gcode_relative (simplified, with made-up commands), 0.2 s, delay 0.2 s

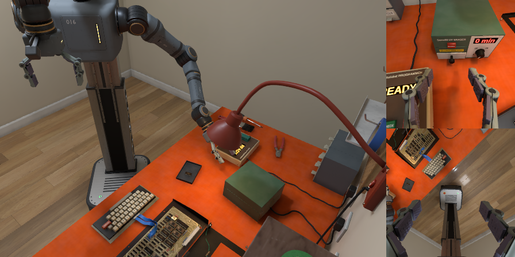R 605 21 1327, 0 0 -100, 0 -100 0, 106. L 448 587 848, 62 48 -62, 61 -80 0, 70. Camera 1295 289 1704, -77 12 -62, 13 99 4

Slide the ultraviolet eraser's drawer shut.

T1 G91 G1 X0.1 Y0.1 Z0.0 A0.0 B0.0 C0.0 S106.0
T2 G91 G1 X-0.7 Y0.4 Z0.8
